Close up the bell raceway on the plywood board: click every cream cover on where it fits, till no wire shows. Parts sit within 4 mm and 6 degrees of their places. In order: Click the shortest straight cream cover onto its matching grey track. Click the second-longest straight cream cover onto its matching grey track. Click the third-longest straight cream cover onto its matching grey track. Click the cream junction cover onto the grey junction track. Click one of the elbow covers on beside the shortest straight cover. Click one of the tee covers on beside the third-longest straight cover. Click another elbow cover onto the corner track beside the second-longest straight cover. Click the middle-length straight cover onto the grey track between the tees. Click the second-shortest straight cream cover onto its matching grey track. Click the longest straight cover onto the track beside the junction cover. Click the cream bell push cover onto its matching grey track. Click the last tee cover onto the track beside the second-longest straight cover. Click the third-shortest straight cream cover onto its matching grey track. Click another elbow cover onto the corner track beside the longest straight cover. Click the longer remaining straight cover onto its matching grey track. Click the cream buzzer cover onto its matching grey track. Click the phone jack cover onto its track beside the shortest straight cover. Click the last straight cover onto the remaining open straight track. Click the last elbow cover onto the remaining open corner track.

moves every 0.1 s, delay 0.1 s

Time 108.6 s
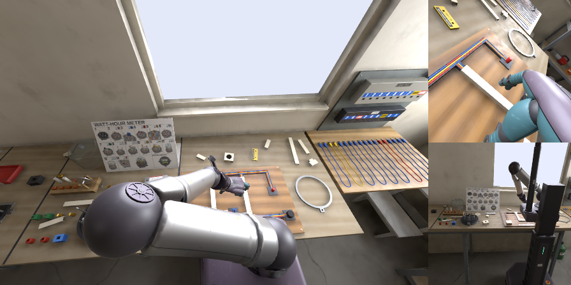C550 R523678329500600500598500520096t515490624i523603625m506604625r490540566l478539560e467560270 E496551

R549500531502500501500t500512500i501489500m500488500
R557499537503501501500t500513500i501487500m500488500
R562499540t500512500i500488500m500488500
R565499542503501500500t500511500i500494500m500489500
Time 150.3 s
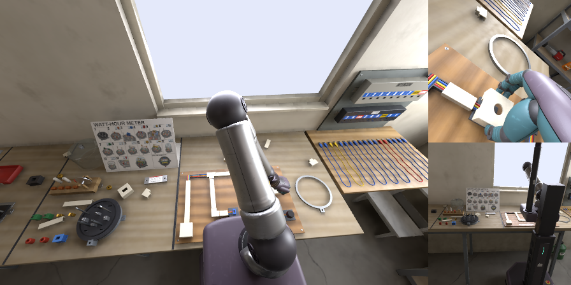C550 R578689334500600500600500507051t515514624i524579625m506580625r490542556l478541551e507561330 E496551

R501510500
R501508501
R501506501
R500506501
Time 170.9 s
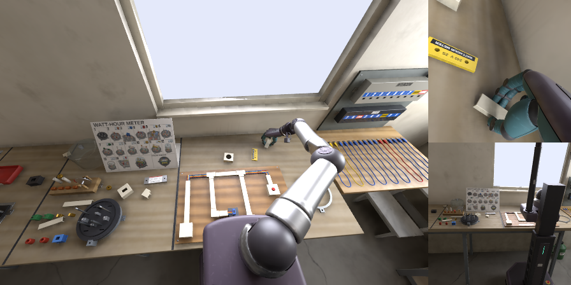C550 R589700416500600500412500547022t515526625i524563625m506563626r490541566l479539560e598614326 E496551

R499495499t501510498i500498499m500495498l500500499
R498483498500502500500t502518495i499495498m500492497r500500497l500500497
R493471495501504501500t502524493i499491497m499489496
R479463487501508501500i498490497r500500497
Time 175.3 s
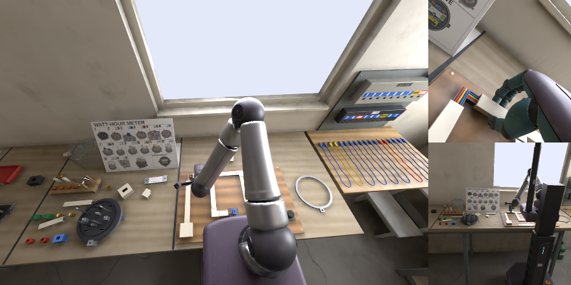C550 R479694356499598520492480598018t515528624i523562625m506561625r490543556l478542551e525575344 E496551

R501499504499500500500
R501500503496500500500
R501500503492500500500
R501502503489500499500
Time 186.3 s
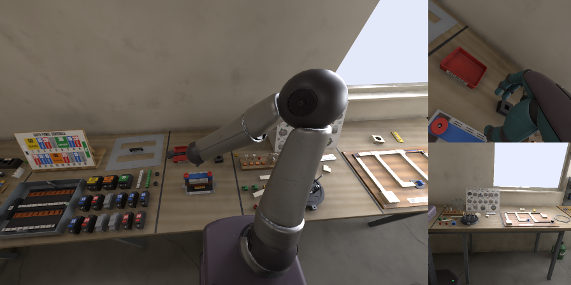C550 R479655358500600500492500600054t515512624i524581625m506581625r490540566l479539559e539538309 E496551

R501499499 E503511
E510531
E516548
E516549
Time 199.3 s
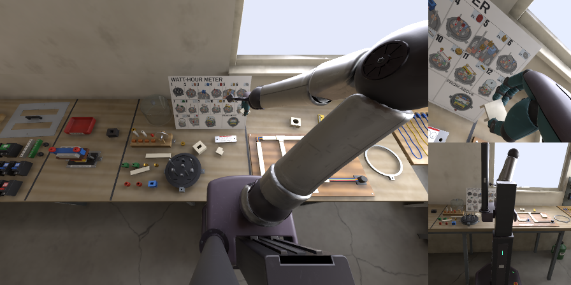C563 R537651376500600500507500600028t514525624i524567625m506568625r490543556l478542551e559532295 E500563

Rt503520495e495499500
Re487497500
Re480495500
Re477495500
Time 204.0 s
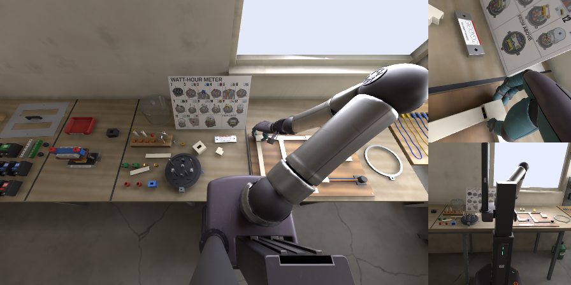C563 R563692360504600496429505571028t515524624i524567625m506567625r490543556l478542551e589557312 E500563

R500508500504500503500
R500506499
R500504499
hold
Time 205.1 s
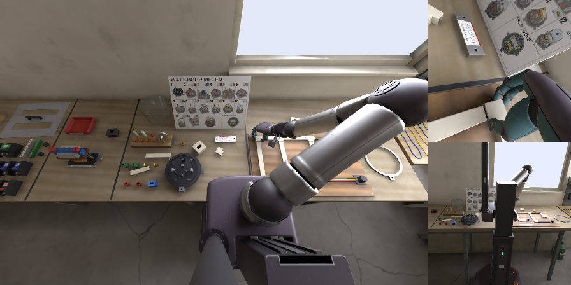C562 R563694361500600501429499571025t515526624i525566624m504565624r490543556l478542552e597563309 E500563

R499512500
hold
hold
R499506500t504537485i496483495m502483493
R499501500t501513497i499494499m501494498
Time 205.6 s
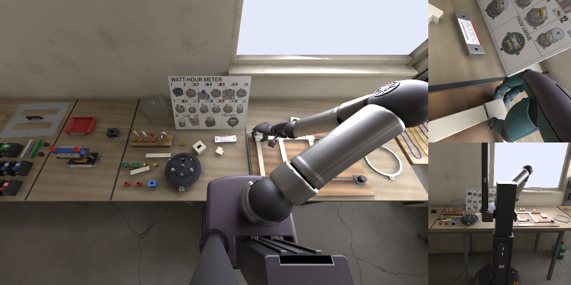C562 R563695361500600501429499571024t515526624i525566624m503565624r490543556l478542551e598563309 E500563

R499500500t500499500i500501500m500501500
R499498500t500497500i500502500m499503500
R499487500t500496500i500505500m499505500
R499476499500501500500t500490500i500512500m501512500r500499502l500499501e480476497
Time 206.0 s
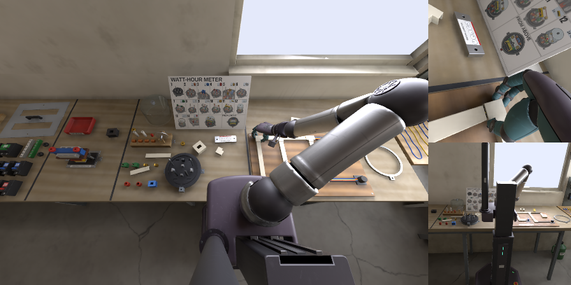C563 R563694360500600501429500571029t515523624i525568625m504567625r490543556l478542551e597562308 E500563

R498477499t500490500i499512500m502509500r500498506l501498506
Rt500494500i499505500r500499505
R499496499t499500500r500499503l500499503
Rt500502500m501500500r500500502l500500502
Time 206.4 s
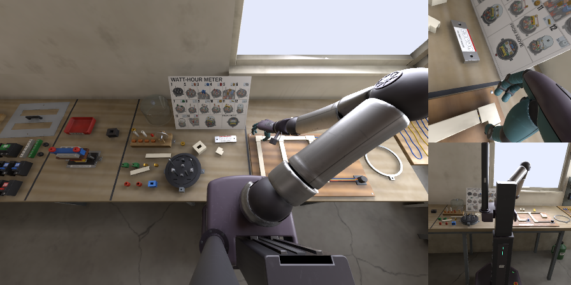C563 R563687360500600501430500571050t515514624i524579625m505577625r490541561l479540556e591556307 E500563

Rt500502500r500500502l500500502
R500497499500501500500t500506500i500496500m501496500r500499504l500500503
R498486499500502500500t500505500
R493473498500504500500i500496500
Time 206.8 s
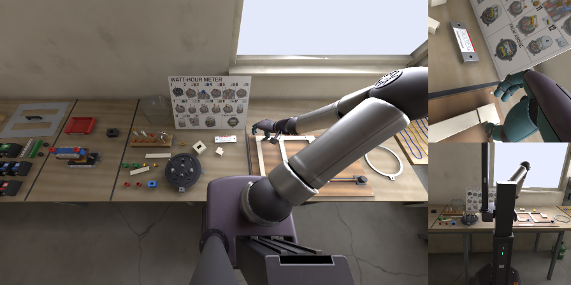C563 R562687360500600500431500572043t515518624i524576625m506575625r490541565l478539559e591555307 E500563

R479460495500506500500t500503500i500496500m500496500
R465454493500508500500t500503500i500496500
R453460491500509500500t500503500
R447470490500509500500t501511498i499495499m500496499r500500499l501500499e479478479
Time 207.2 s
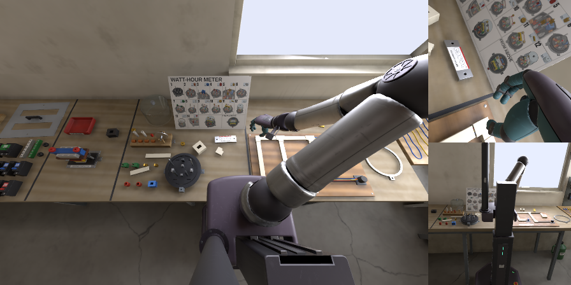C563 R554673359500600500436500577034t515522624i524571625m506571625r490540566l478539559e582545301 E500563

R448480489500508500500t500504500i499499500m500499500r499500500l501500500e488488486
R455488489500506500500t501519495i499491498m500491497r500500498l500500498e482489497
R463494490499504500500t499496501i500502501m500501501r500500501l500500501e468487507
R467497492500504500500e456486512
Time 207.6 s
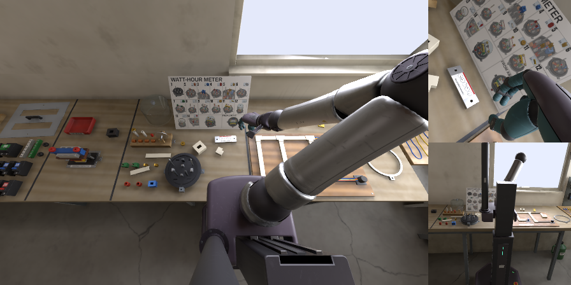C563 R537666356500600500443500582017t516534622i523565624m506565623r490540565l479539558e575538296 E500563

R469497494500505500500e453487511
R469497494500505501500e454489508
R467497494500505501500e453490507
R464498493500505500500e448492506
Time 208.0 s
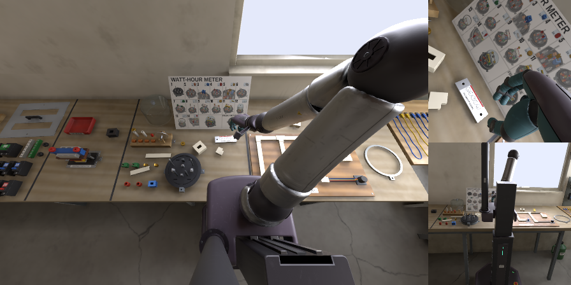C563 R526666354500600500448500585030t515525624i523570625m506569625r490540566l479539560e560534300 E500563

R462499492500505500500e445493503
R461499492501506500500e445495499
R465499492501505500500e451497496
R469499493501504500500e457498494
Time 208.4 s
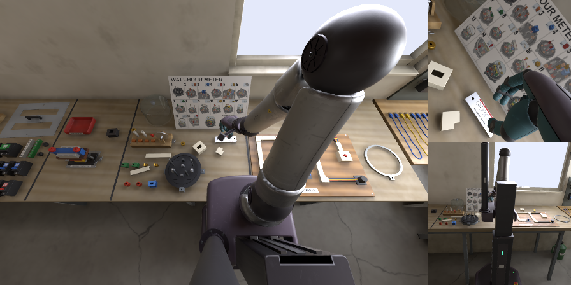C563 R513665352500600500453500588030t515525624i523570625m506569625r490540566l479539560e542531301 E500563

R473499494500503500500e460499492
R474500494500503500500e458500489
R474499495500504500500e455502485
R474500494500504500500e452503481
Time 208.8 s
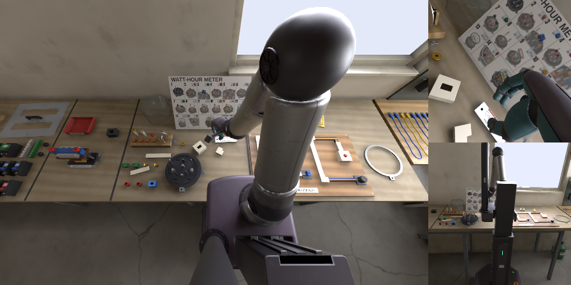C563 R503665350500600500457500590030t515525624i523570625m506569625r490540566l479539560e527531299 E500563

R472499494500504500500e450505476
R470499493500503500500e449507472
R469499493500504500500e451509468
R468499493500504500500e455511467
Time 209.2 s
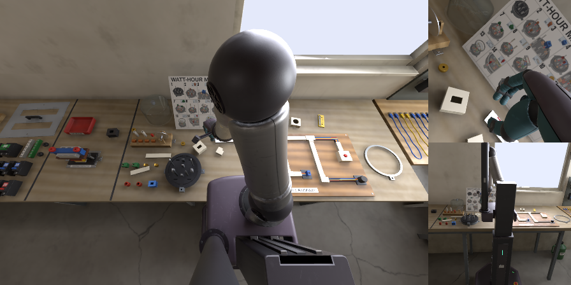C563 R493665348500600500462500592030t515525624i523570625m506569625r490540566l479539560e510532291 E500563

R467499493501504500500e460512465
R459499491501505500500e459515459
R448499489501507500500e458519453
R438500487500508500500
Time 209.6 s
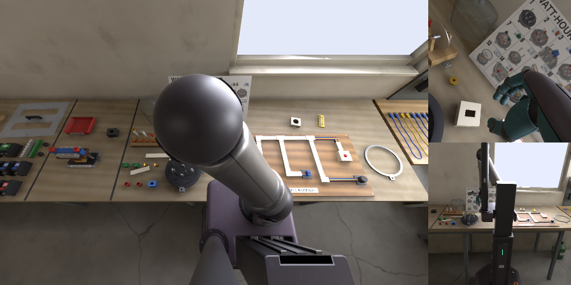C563 R480665346500600500468500595030t515525624i523570625m506569625r490540566l479539560e495536280 E500563

R429500485500509500500
R424502484500510500500
R422505482500511500500e474523476
R423512480500511500500e476523490
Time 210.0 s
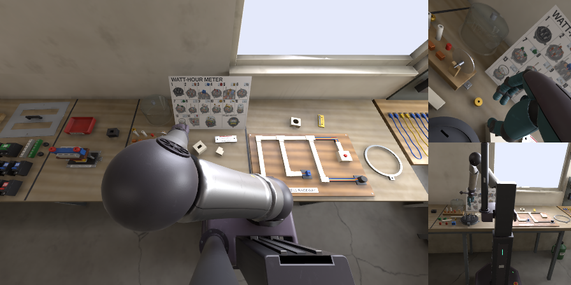C562 R455666341501600500479501598030t515524624i523570625m506569625r490540566l479539560e483544264 E500563

R426521479501511500500e474526503
R435531481501510501500e470531512
R450541489500510501500e468535520
R467546498500508501500e469537524
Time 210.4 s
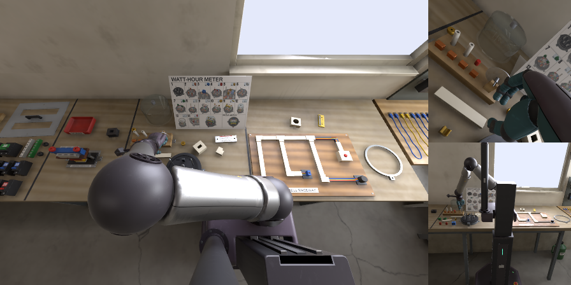C562 R430674335501600500491500600030t515524624i523570625m506569625r490540566l479539560e474553263 E500563

R483544504500507501500e475534523
R493534505e482526518
R498520503500502501500e490516510
Re496507504
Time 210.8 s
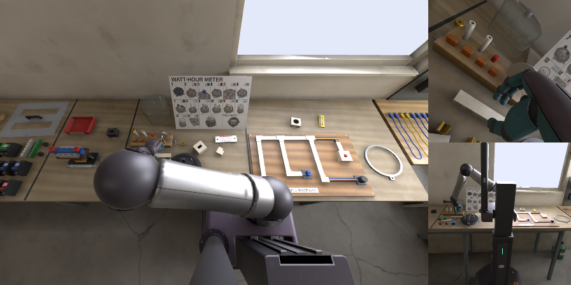C563 R423688336501600500499500600030t515524624i523570625m506569625r490540566l479539560e465565271 E500563

hold
hold
R501499499
hold
hold
R502499499
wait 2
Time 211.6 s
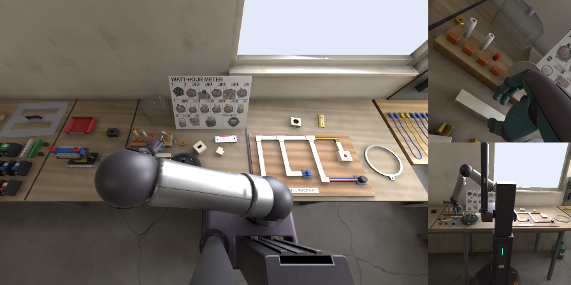C562 R423689336500600500499500600030t515524624i523570625m506569625r490540566l479539560e464566272 E500563

hold
R501509500
R502518500
R502521500
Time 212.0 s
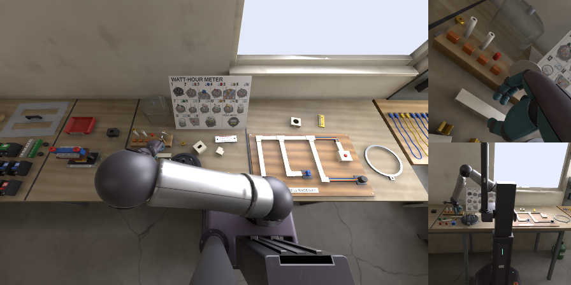C562 R423691336500600500499500600030t515524624i523570625m506569625r490540566l479539560e463566272 E500563

R501517500
hold
R501504499
hold
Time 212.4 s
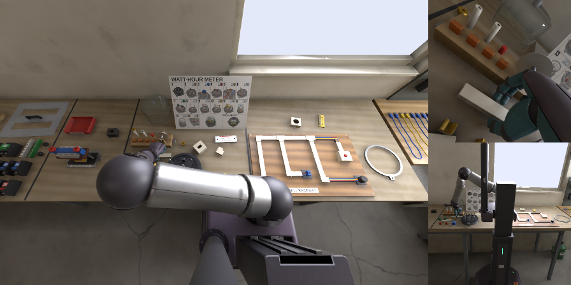C562 R424697336500600500499500600030t515524624i523570625m506569625r490540566l479539560e461571271 E500563

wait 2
Rt500505500i500495500m500495500
hold
Ri500495500m500495500
Rt500504500i500495500m500495500
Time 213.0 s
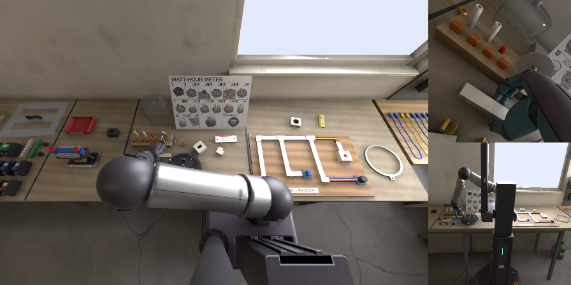C562 R424697336500600500499500600024t515528624i523566626m506566625r490540566l479539560e460572271 E500563

Rt500499500i500494500m500499500
Rt500503499i500498499m500499499
Rt501512497i499496498m500496498r500500498l500500498
Rt502521494i499493497m499492497r500500497
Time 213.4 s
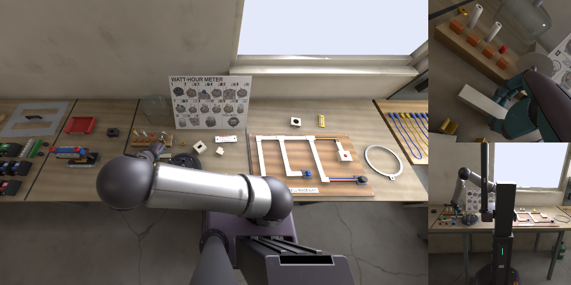C562 R424697336500600500499500600022t515527625i524563626m506564625r490540566l479539560e460572271 E500563

Rt503522493i499491497m499490496l501500497
Ri499489497r500500497
Rm500489496r500500497l501501497
hold
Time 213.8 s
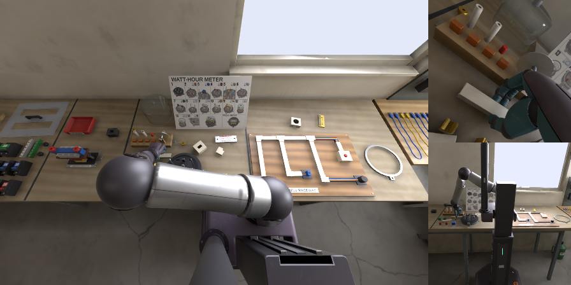C562 R424697336500600500499500600018t515530624i524564625m506564625r490540563l479539557e460572271 E500563

Rr500500497l500500498
R501498500t502520493r500500497l500500498
R501489499e503493499
R501474497m499490496r500501497l500501498e510481499
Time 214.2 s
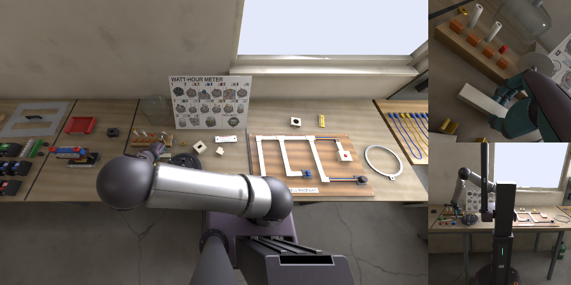C562 R424697336500600500499500600018t515530624i524563625m507563625r490540560l479540554e460572271 E500563

R501470496e513478499
R501479497e509485500
R502491499r499501499l500501498
hold
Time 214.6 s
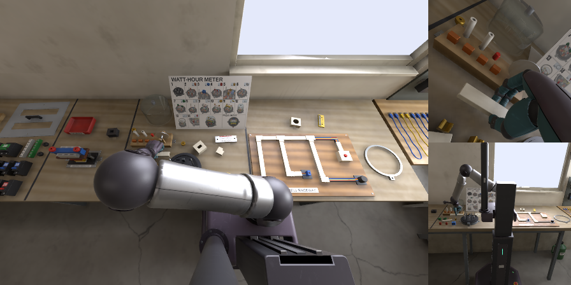C562 R423689335500600500499500600018t515530624i524563625m506563625r490541557l479541552e464565271 E500563

R501499500
Rr500502499
R502486500
R505462500
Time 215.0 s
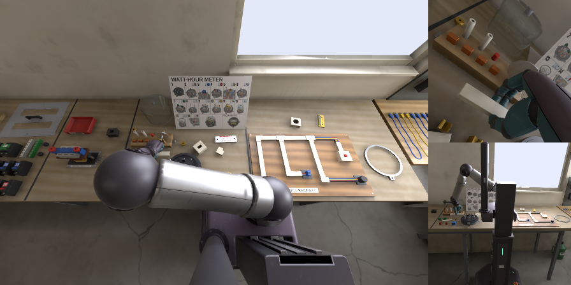C562 R424688335500600500499500600018t515530624i524563625m506563625r490542556l478542551e464565271 E500563

R514442504501501500500e533457501
R526432509e542451501
R541440517502500500500
R555455523
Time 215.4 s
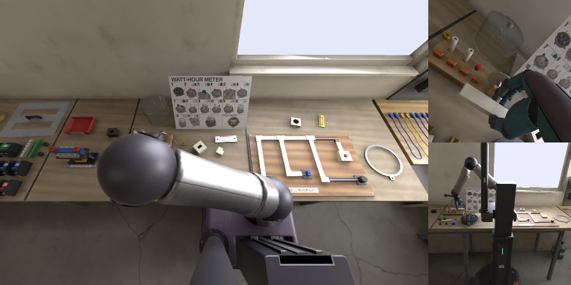C562 R429669337500600501500499600018t515530624i524563625m506563625r490543556l478542551e474552271 E500563

R567474528
R573488530501500500500e524482503
R576496530e514490500
R577499529502501500500
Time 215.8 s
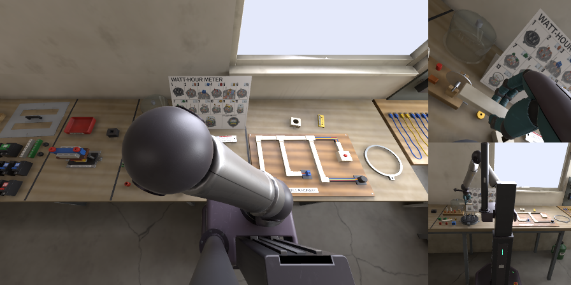C563 R452660347500600503499497600018t515530624i524563625m506563625r490543556l478542551e487541273 E500563

R577500529
R577500529
R578500528501500499500e472522498
R578500528502500499500e463531504
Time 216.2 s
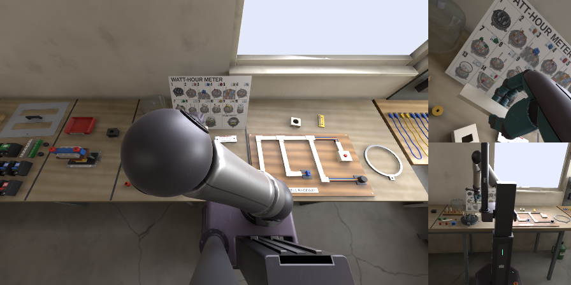C563 R479660357500600504500496600018t515530624i524563625m506563625r490543556l478542551e487541272 E500563

R578499526e464535518
R578498525e472532535
R580498522502500500500e483528549
R581499517502501500500e494523558
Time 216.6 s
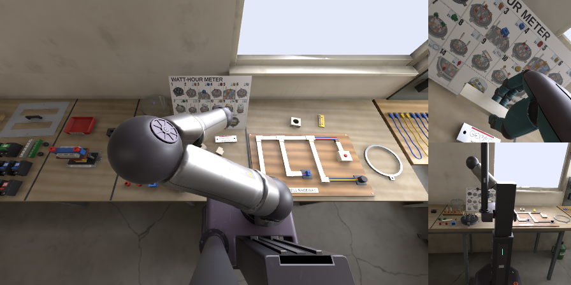C562 R506660367501600505500495600018t515530624i524563625m506563625r490543556l478542551e475551278 E500563

R581499512
R582499506502500500500
R582499501
R582499495502500501500
